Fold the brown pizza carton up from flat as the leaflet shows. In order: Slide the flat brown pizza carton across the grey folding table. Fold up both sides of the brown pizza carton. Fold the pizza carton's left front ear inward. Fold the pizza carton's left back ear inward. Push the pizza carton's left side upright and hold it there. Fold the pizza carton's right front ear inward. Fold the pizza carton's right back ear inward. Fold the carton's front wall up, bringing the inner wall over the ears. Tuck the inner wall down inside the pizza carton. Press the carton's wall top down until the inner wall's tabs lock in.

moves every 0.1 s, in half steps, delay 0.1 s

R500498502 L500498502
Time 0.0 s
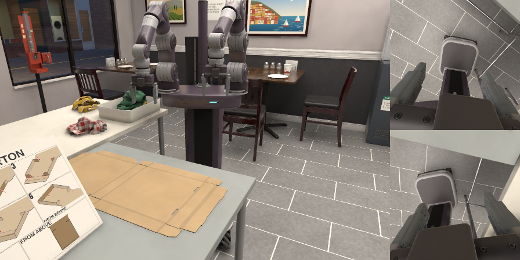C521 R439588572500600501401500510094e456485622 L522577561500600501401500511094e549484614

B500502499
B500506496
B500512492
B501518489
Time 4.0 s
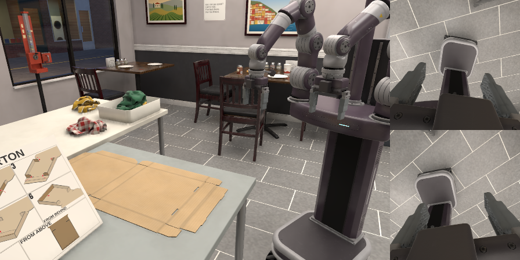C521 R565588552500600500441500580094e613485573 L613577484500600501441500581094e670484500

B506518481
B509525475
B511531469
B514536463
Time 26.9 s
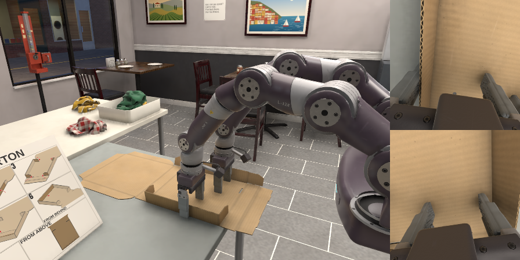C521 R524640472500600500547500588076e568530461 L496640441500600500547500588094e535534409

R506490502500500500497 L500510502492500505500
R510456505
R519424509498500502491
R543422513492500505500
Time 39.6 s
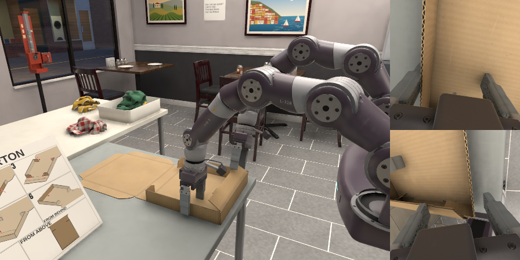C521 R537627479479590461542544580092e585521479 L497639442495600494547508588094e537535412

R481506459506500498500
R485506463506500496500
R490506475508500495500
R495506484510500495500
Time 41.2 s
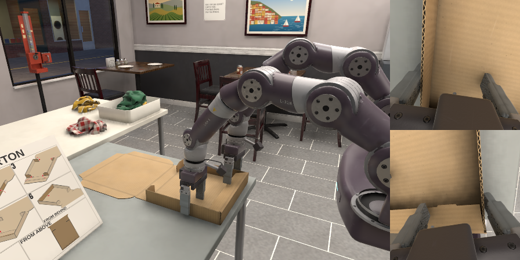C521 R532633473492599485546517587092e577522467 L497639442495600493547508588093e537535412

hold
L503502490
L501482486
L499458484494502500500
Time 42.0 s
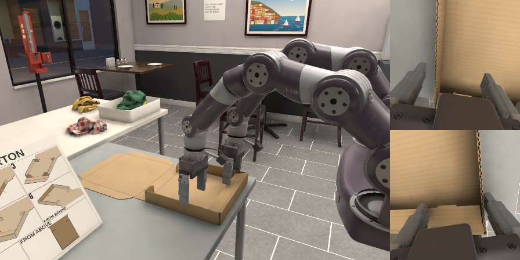C521 R531634472491598484546518587092e577522467 L497627439497600494555507583094e539525408

L522482496504536494496
L524492494501536492500
L526494494502536494494
L527496490502536494500
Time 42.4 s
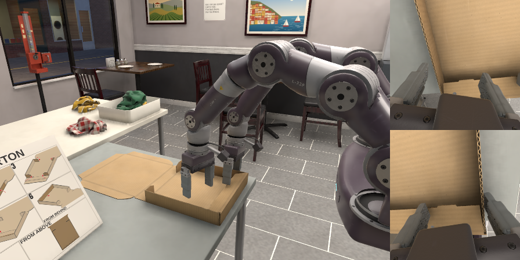C521 R531634472491598484546518587092e577522467 L502623438501600498575501566080e541520406

L527496490502536494495
L527496490500538494500
L528498492500538494495
L528498494500536496500
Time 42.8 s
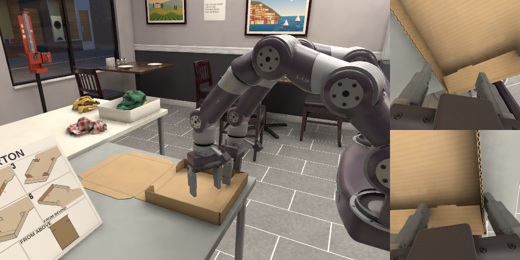C521 R531634472491598484546518587092e577522467 L507622437504600498591498542070e543517405

L528500494500536496497
L528500494502536494500
L529502492500538494497
L528502494500538496500
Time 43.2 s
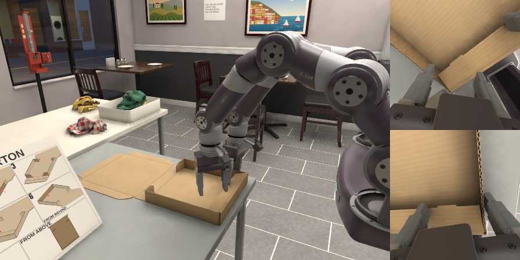C521 R531634472491598484546518587092e577522467 L513622435507600497598494516064e545515404

L528504494502536494500
L526506494502536494500
L522506496502536494495
L518506497502536494500
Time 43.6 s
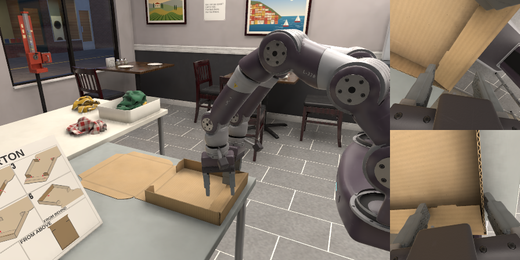C521 R531634472491598484546518587092e577522467 L519623434509599496599490488059e547514405

L514508497502538496500
L510514499502538496500
L506518502502534496497
L504522500502522496500
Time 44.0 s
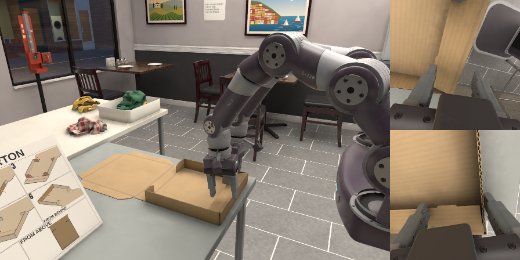C521 R531634472491598484546518587092e577522467 L521626434512599494590487459056e547516406

L502524500500512496500
L500524498498504494500
L502520498497500492497
L502518500497500492500
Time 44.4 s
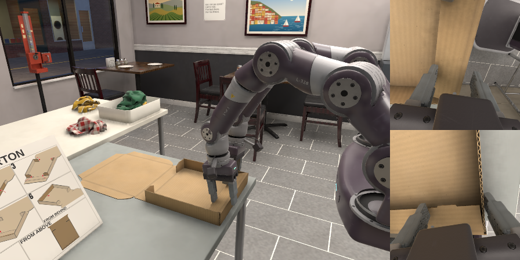C521 R531634472491598484546518587092e577522467 L521631434515598492587483454053e545520408

R504498500 L504520498495500492496
R504484504 L504520498495498492500
R505468508500500498500 L508520495495498490494
R506454504498498496500 L510518495495500492500
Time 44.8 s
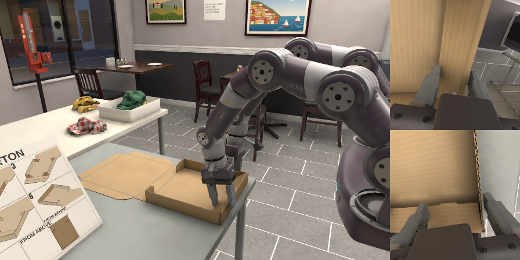C521 R532631473492598485546517587092e578520467 L522634434522597489586476455044e542525410

R510450499495498492490 L510516493496500494489
R513462491495498490500 L510512493498500496500
R515480485495498488463 L510510493500500498490
R516492477495496488500 L512508493500500498490
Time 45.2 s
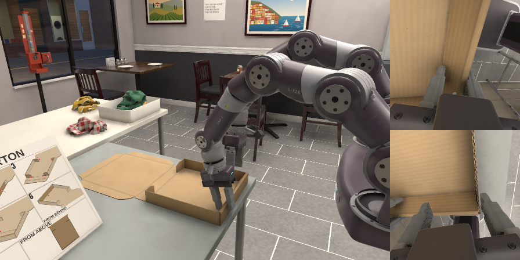C521 R534624472497598482546517587068e580516467 L523636434524596488585473455029e541527410

R518498471493496488480 L512506493498500498490
R518502469493498488500 L514506493498500498490
R516504469495498490482 L512506493498500498490
R514508469495498490500 L510506493498500496490
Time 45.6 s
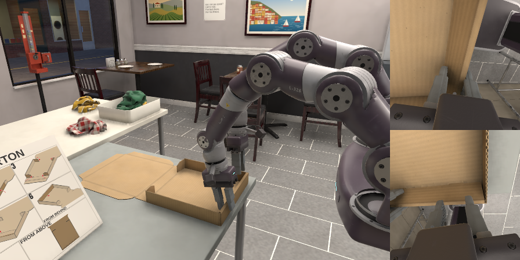C521 R537624467506597478546517587020e579516465 L524636433523597488586475455025e542526410

R514510471495498492500 L510508493498500494490
R507506481498500496500 L508508493498500494490
R503502492 L508508495498500494490
hold
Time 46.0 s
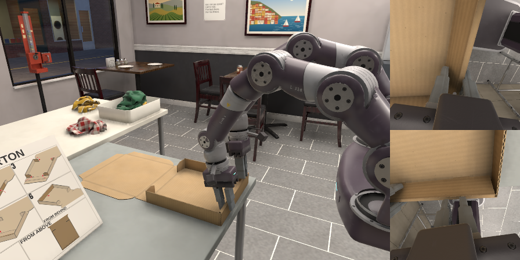C521 R539625462510596476546517587016e578517463 L524636433522597489586475455022e542525410

L506508496
hold
L506508496498500498500
L506508496505500508500
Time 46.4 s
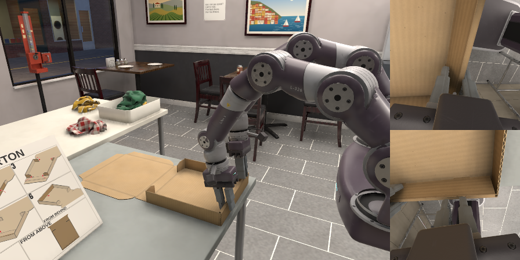C521 R540625462510596476546517587016e577517463 L524636433523597488586475455021e542525410

L504508498509500515490
L504508498507500514490
L504506498503500508500
L504508498500500500500
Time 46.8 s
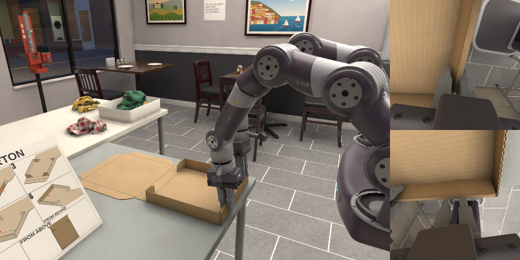C521 R540625462510596476546517587016e577517463 L524636433512599494588487454015e545521409

L504508498495500492500
L504508496491500483494
L506506496488500477500
L504506496491500481500
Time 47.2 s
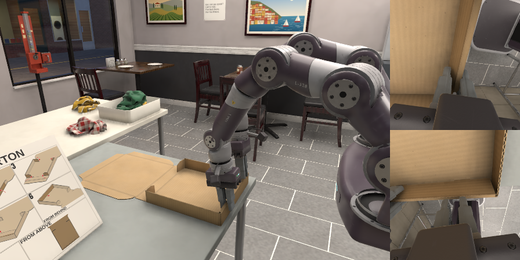C521 R540625462510596476546517587016e577517463 L524636433518598491587480454016e544523409

L504508498493500488500
hold
hold
hold
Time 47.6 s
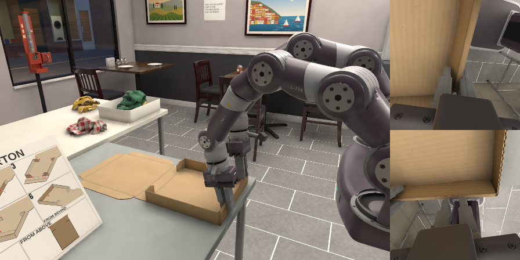C521 R539625462510596476546517587016e577517463 L524635433523597488585474455015e542525410

R500506500
R500514500 L504508498498500496507
R500520500 L504506498
R500520500
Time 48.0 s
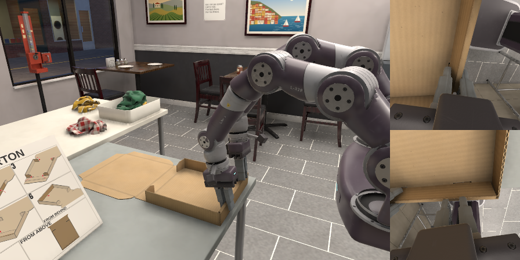C521 R539627462510596476546517587016e577518463 L524635433524596488585473455015e542526410

R500518500 L504504498
R502520500
R502522498
R500524498 L504502498498498498511
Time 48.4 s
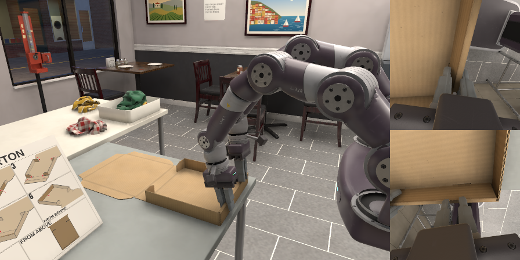C521 R539628462510597476546517587015e576520464 L524636433524596488585473455015e542526410

L504500498
R502524498 L500496500
hold
hold
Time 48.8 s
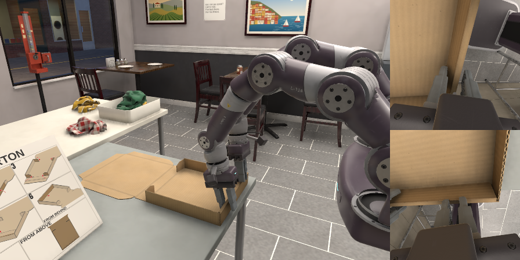C521 R539628462510597476546516587016e576520463 L525635432524596487585473456026e542526410

hold
hold
hold
L496500502
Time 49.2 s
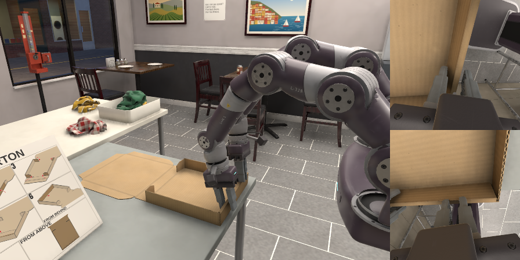C521 R539628462510597476546516587016e576520463 L525635432524596487585472456026e542526410

hold
hold
hold
R502504498 L500484500500500500514
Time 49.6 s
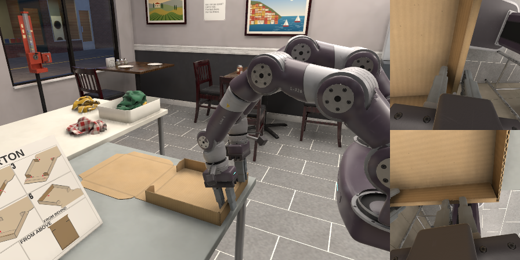C521 R539628462510597476546516587016e576520463 L524635433524596487585472456026e541526410

R502484498 L498468498500500500521
R502458498 L498454496502500504500
R504438500498500500508 L499444492505500510510
R508434501500500502500 L501438488507500514500
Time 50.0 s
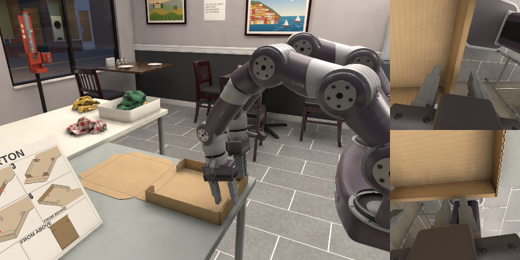C521 R539623462511596476546517587020e578517463 L523628432523597488586475455057e543521408

R513442509502500504528 L499440484507500514516
R520448523502500506500 L498440478507500514500
R531454536505502510540 L500440470507500514521
R542456549507504514540 L503438460507500516500
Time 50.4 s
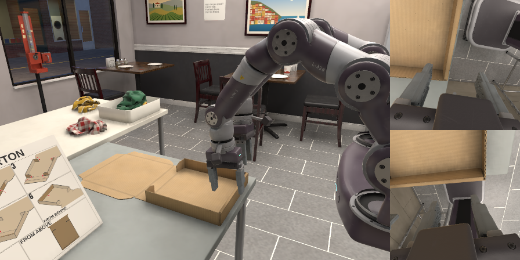C521 R542611465507597477545518587066e585508463 L523615429512599494588486454087e550509401

R548462553509502513513 L507442457507500516500
R532478534507500510500 L506464472505500510500
R513492513
hold
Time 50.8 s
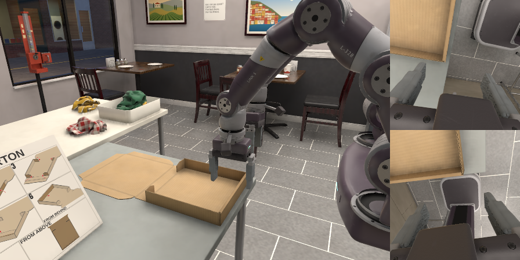C521 R550604474498598481545518587094e596500464 L524606422503600499589497454094e558498391

hold
hold
hold
L504498498
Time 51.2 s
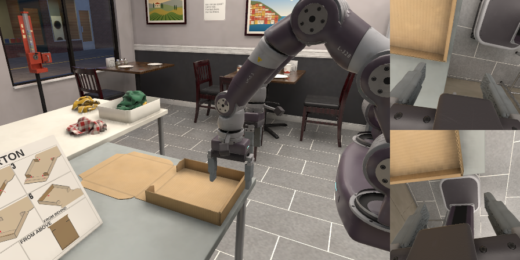C521 R549605474498598482545517587094e596500464 L523606422504600499589496454094e558498391

hold
L502498498
R502500498 L504498498
hold
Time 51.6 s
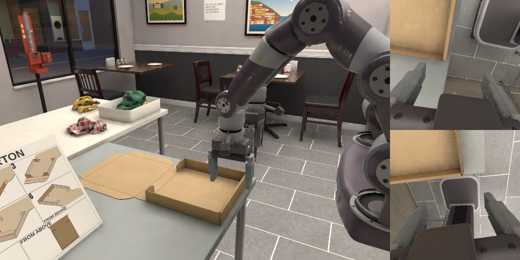C521 R549605474498598482545517587094e596500464 L524606422504600499589496454094e558498391

hold
hold
hold
hold
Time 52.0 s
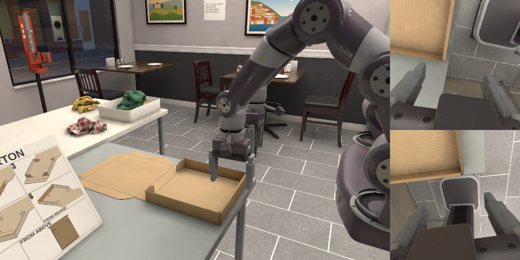C521 R550605474498598482545517587094e596500464 L524606422504600499589496454094e558498391

hold
hold
hold
hold
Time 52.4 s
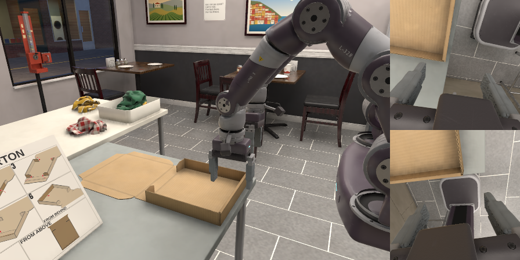C521 R550605474498598482545517587094e596500464 L524606422504600499589496454094e558498391

done
